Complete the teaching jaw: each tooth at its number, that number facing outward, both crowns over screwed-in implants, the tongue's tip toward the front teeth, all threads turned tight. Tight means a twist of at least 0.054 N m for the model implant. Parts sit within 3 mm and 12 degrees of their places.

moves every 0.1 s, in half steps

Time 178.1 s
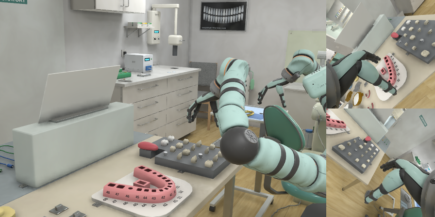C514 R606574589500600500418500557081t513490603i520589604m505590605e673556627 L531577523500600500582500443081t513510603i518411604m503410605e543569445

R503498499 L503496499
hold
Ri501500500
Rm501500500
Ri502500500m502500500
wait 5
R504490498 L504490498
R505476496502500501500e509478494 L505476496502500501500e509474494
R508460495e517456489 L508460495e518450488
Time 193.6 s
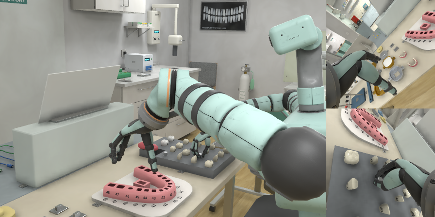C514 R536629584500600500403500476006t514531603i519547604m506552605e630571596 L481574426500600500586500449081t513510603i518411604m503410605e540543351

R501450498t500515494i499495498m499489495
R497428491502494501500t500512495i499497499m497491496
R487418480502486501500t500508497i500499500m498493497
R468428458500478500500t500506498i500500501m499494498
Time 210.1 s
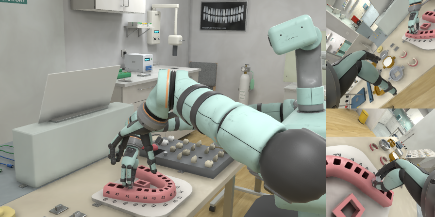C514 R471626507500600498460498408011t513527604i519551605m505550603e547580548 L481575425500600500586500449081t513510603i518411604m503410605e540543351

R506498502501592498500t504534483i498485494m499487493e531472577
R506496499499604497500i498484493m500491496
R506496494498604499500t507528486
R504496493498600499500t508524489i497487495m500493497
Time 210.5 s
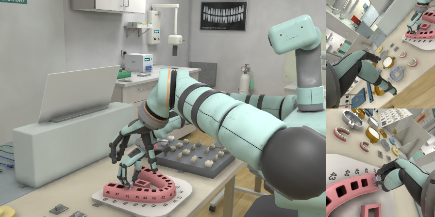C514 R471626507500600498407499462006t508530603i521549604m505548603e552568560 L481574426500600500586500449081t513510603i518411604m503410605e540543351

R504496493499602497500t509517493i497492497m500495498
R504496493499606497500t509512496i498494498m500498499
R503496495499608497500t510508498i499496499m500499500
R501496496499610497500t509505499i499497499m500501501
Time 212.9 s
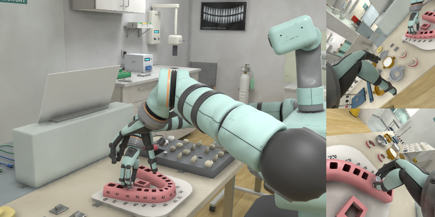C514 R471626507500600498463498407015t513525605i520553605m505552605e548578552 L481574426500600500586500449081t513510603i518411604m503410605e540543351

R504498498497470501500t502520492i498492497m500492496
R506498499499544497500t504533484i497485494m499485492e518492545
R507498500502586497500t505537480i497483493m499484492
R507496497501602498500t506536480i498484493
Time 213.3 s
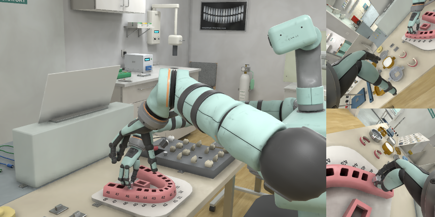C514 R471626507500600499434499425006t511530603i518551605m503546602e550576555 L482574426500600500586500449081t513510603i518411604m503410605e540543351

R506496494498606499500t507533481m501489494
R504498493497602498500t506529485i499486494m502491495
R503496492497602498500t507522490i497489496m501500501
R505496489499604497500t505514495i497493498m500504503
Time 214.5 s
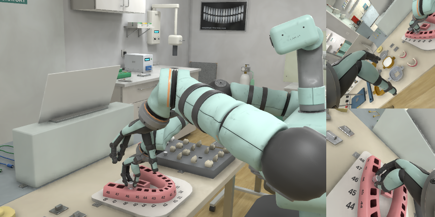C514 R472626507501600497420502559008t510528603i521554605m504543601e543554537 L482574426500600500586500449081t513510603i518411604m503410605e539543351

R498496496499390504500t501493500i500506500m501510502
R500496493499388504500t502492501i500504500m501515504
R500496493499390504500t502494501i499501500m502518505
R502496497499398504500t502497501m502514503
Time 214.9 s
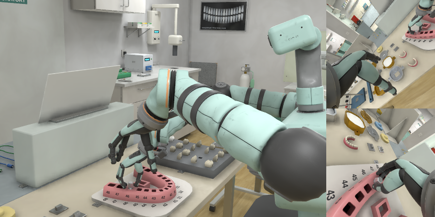C514 R471626506501600498402500481025t512521604i521558605m506558605e549560555 L481575425500600500586500449081t513510603i518411604m503410605e540543351

R502494501499404504500t501503501i499498500m501504502
R501496506499402504500t501506500i500495500m500497500
R503498507499398502500i500495500m499489500
R501498506499400502500t500501500i500495500m499494500
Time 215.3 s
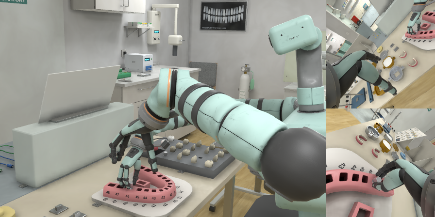C514 R471626507500600498442499419017t513525604i520554605m506556606e550574557 L481574426500600500586500449081t513510603i518411604m503410605e540543351

R500498500498406503500t500499500i500496500m499494500
R504498498499444502500t500503499i500498499m500498499
R507498497500516500500t502519494i498491497m500492496
R506498502501572498500t504532485i497486494m499487493
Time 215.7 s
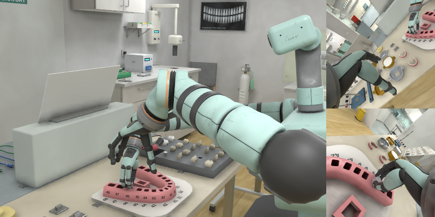C514 R471626507500600498455498411011t512526604i520550604m505550603e548578550 L481575425500600500586500449081t513510603i518411604m503410605e540543351

R508498503501594498500t505537481i497484493m499485492e526456567
R506496499499600497500t507535480i497482492
R505496496497598498500t508532482
R503496495499596497500t508529485i499483492m500490495
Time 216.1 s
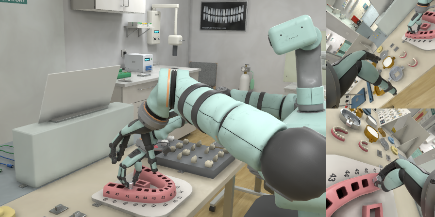C514 R471626507500600497406499465007t510530603i515551605m504548602e551564559 L481574426500600500586500449081t513510603i518411604m503410605e540543351

R504496493499598497500t508526487i502486494m500493496
R503496495499606497500t507522490i502488495m500495497
R503496495499610497500t508517493i498492497m500496498
R502496494502610497500t508512496i499494498m500498500e470478399
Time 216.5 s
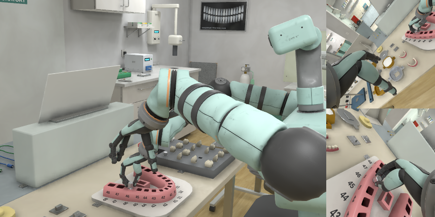C514 R472626507500600496410502543007t509530603i520551604m505549602e546554547 L481574426500600500586500449081t513510603i518411604m503410605e540543351

R501496496502610497500t504506498i499497499m500499500
R499496494502608497500t499500500i500499500m499500500
R499494494501580498500t499500500i500500499m500501500
R501494496502536501500t500499500i500501500m500502500
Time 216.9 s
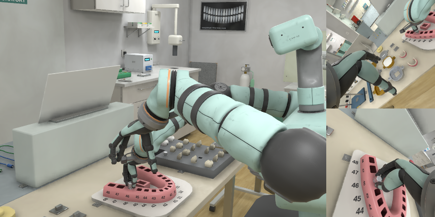C514 R471626507500600496455503589011t507528603i520552604m504551603e542555527 L481575425500600500586500449081t513510603i518411604m503410605e540543351

Rt501498500i500502500m501502500
Rt501497500i500503500m500503500
Rt503493500i500505500m501506501
R502496501502472501500t504494501m500508502
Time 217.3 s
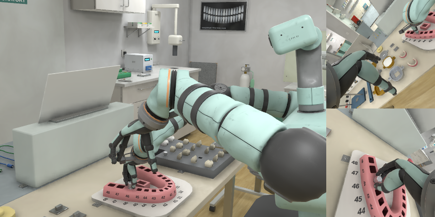C514 R471626506499600497453502588019t509524603i520555604m505555603e542555525 L481574425500600500586500449081t513510603i518411604m503410605e540543351

R501498503502426501500i500503501m500506502
R503498502499400502500m500501502
R505496503498392503500e526502603
R505496503499390504500t501500500
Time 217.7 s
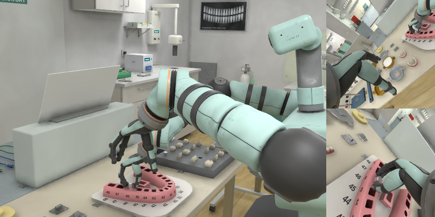C514 R471626507500600497406501533025t512520604i520558605m505558605e545553543 L481574426500600500586500449081t513510603i518411604m503410605e540543351

R503496499499390504500
R503496499498394503500
R501496503498400503500
R501496503499402504500t500504500i500495500m500495500
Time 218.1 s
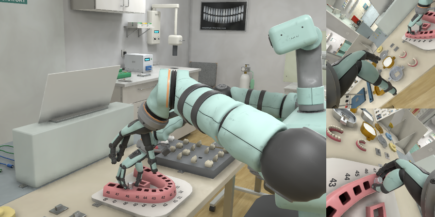C514 R471626506500600498410500457024t512521604i520557605m505557606e551562558 L481574425500600500586500449081t513510603i518411604m503410605e540543351

R499496504499400504500
R501498503499398502500i500495500m500494500
R502498501499402502500t500504501i500496500
R503498499498412503500t500501501
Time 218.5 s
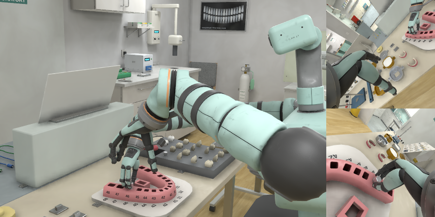C514 R471626507500600498463498407014t513525605i520552606m505551606e548577552 L481574426500600500586500449081t513510603i518411604m503410605e540543351

R504498498499472502500t501507498i500495499m500496498
R506498499501544498500t502517494i499490497m500491496
R505498503499584497500t500504499i500501500m500501500
R506496502498598499500t501503500m500503501e520442556
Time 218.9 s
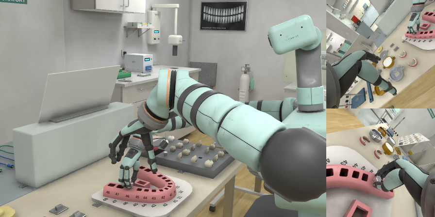C514 R471627507500600498434499425011t511526604i520550605m505549604e550576555 L481574426500600500586500449081t513510603i518411604m503410605e540543351

R507496497499602497500t502503500m500503501
R505498496498598499500m500502501
R502498497498596499500
R504496498499602497500t503504500
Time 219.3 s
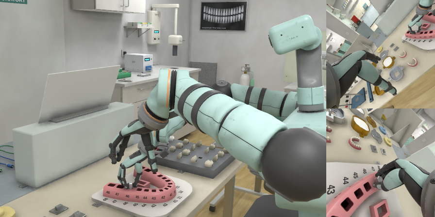C514 R472627507501600497401500490013t512526605i520552606m505553606e550558556 L481574425500600500586500449081t513510603i518411604m503410605e540543351

R502496501499608497500i500499500
R499496502501610498500m500498500e471472409
R501496503504610498500t501500499i500502499m500500499
R501496503504610498500t501495499i500507500m500505499
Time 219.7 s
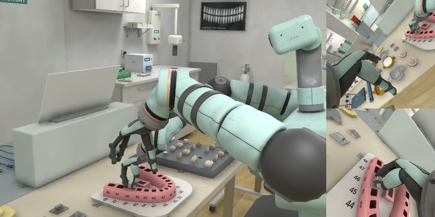C514 R471627507500600496425503566013t514527605i520552605m506554606e544552538 L481574425500600500586500449081t513510603i518411604m503410605e540543351

R502494501504596498500t500494499i500508500
R503494499503518499500t500494499i500506500
R503496499502436504500t499496500i500501500m500501500
R504496505502398504500e518490589
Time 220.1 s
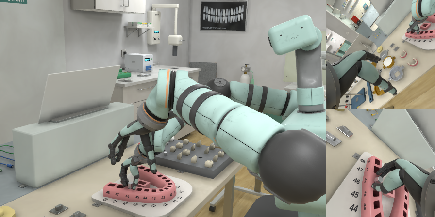C514 R471627506500600497422502563025t514521604i520559605m506558605e543552534 L481575425500600500586500449081t513510603i518411604m503410605e539543351

R505496503501390503500
R503494499499390504500
R500496500499392504500
R502496501499398504500
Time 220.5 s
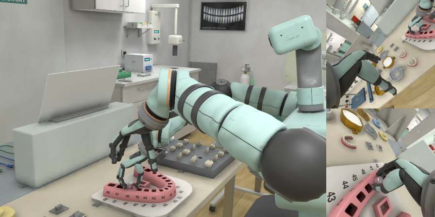C514 R472627506501600498401500485025t513520604i520558605m506558605e549556553 L481574425500600500586500449081t513510603i518411604m503410605e540543351

R501496503498404503500i500499500
R499496502499404502500t500505500i500495500m500495500e508592520
R499496504501400503500
R501498506498400503500i500495500m500495500
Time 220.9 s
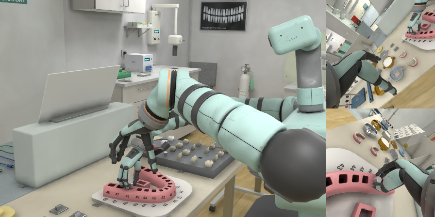C514 R471626507500600499437499422017t513524604i520554605m506554605e551573558 L481574426500600500586500449081t513510603i518411604m503410605e540543351

R502498501498404503500t499504500i500497500m500496500
R504498498498424503500t499500500i500499500m500499500
R504498498500492500500t501510497i499494498m500495498
R503498499501560498500t503524490i498487495m499489494e524486559
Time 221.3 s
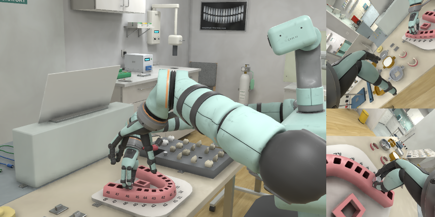C514 R471627507500600498460498408012t513526604i520550605m506550604e547579548 L481575425500600500586500449081t513510603i518411604m503410605e540543351

R506498502501592498500t504534482i497483492m499484491
R507498500499600497500t505532484i497485494m499489494
R507498497498600499500t506529485m499486493
R508496495498596499500t507527487
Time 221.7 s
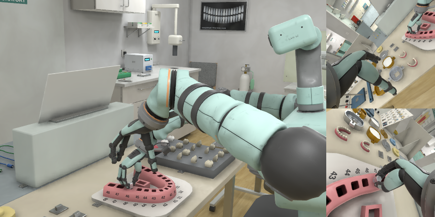C514 R471627507499600498408499460008t509529603i518549605m508550604e551565559 L481574426500600500586500449081t513510603i518411604m503410605e540543351

R505496496498596496500t508523490i499488495m498488495
R505496496499604494500t509518493i500491496m496490495
R505496496501608496500t509513496i500494498m497493497e470464418
R502498497502610497500t508508498i500496499m499495498
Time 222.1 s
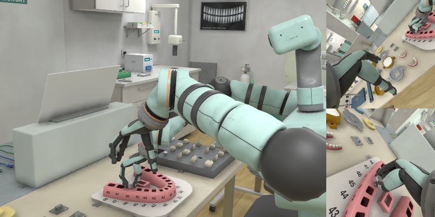C514 R471627507501600496407502537008t510528603i520550605m505549604e547553547 L481574426500600500586500449081t513510603i518411604m503410605e540543351

R501496496504610498500t504505499i499497499m500498499
R501496496504610498500t499501500i499499500m501500500
R501494496501592498500t498500500i499500500m500502500
R501494496501548498500t499500499i500501500m500502500
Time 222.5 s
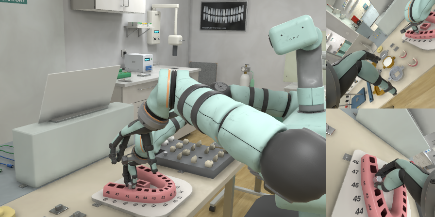C514 R471627507500600496454503589012t508527604i520551605m506551604e542555527 L481575425500600500586500449081t513510603i518411604m503410605e540543351

R502496497502514501500t500499500i500502500m500502500
R503496499502502501500t501498500i500503500m500502500
Rt502494500i500506500m500506500
R503496499t503494501m500507501
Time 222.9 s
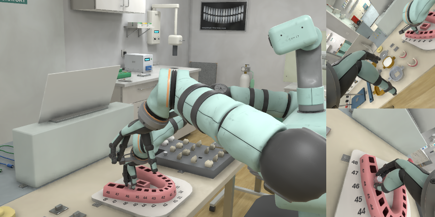C514 R471627506500600497456503590019t509524604i520555605m506555604e541556525 L481574425500600500586500449081t513510603i518411604m503410605e540543351

R503496499502486501500t503496501m500504501
R502496501501446503500e507480548
R503498502499408502500t502500500
R505498503499392502500
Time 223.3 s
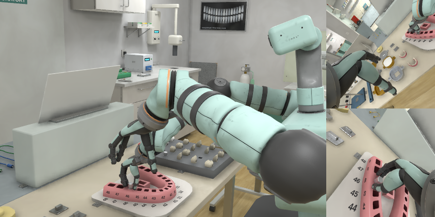C514 R471627506501600497419502559024t512521604i520557605m506558605e543552535 L481574425500600500586500449081t513510603i518411604m503410605e540543351

R505496503499390504500e525510597
R504496501499390504500
R503496499498392503500
R502496501498400503500
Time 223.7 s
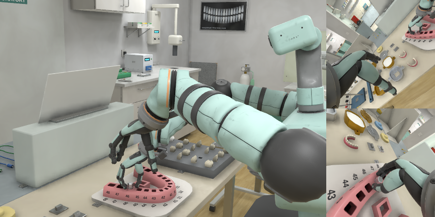C514 R472627506501600498402500481024t513521604i520557605m506558605e549556554 L481574425500600500586500449081t513510603i518411604m503410605e540543351

R501496503498406503500t500501500i500499500m500498500
R499496504498404503500t500504500i500496500m500495500
R499498504498400503500m500495500
R501498503498400503500t500504500i500496500m500495500
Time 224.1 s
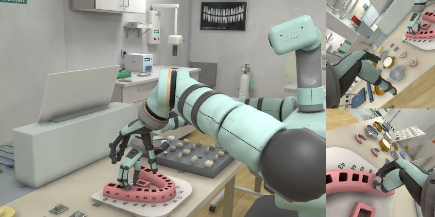C514 R471627507500600498440499420017t513524604i520554605m506553605e550573557 L481574426500600500586500449081t513510603i518411604m503410605e540543351

R503498499498404503500t500503500i500496500m500496500
R504498498499436502500t500501500i501500500m500499500
R504498498500510500500t501513496i499494498m499493497
R504498501501568498500t503526489i498488495m499488493
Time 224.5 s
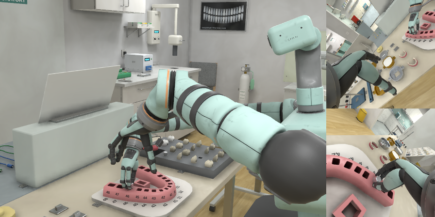C514 R471627507500600498457498410011t512526604i520550604m505548604e547578549 L481575425500600500586500449081t513510603i518411604m503410605e540543351

R508498503501592498500t505539479i497482492m499482490e527454568
R507496497499600497500t506536479
R506494494498600499500i497482492m499484491
R504494493498594499500t508532482
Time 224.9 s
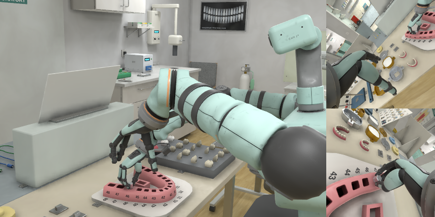C514 R471627508500600498407499463004t508532602i521550604m504546604e551563558 L481574426500600500586500449081t513510603i518411604m503410605e540543351

R504496493498594496500t509527486i496485494m501488493
R505496492499602497500t509521491i496487496m500490495
R503494492501608498500t509515495i497491497m500493497
R501494496501610498500t510510498i498492498m503497499e471480402
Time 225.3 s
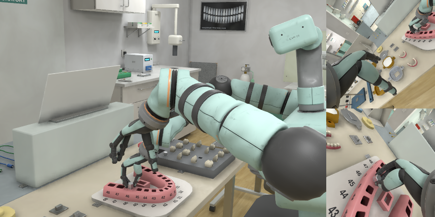C514 R472627508500600497408502538004t510531603i520552605m504544603e547552546 L482574426500600500586500449081t513510603i518411604m503410605e540543351

R498496492499610497500t504507498i499494498m501500499
R495496492501610498500t502505499i499495499m501503501
R495494492501590498500t502503499i499497499
R495494492500550500500t502502499m501504501e491534451
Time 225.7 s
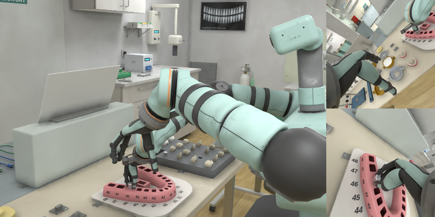C514 R472627507501600497455503589006t511530604i521553606m504544603e542554525 L482574425500600500586500449081t513510603i518411604m503410605e540543351

R495496497502518501500t501501500i499498500m500501501e497524483
R494496498501500503500t499500500i500498500m500499500
Rt500499500i500499500m500500499
R495496497499496502500t500499500i500501500m500502500
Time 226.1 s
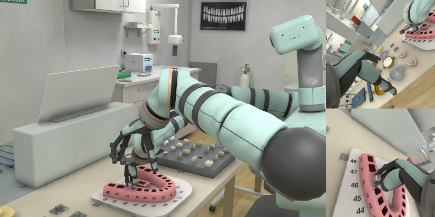C514 R472627507500600497457503590008t510528604i521553606m504544603e542556525 L482574426500600500586500449081t513510603i518411604m503410605e539543351

Rt500498500i500502500m500503500
Rt500497500i500503500m500503500
Rt501493500i500508499m501512501
R497496498502480501500t502495500i500505499m501510501
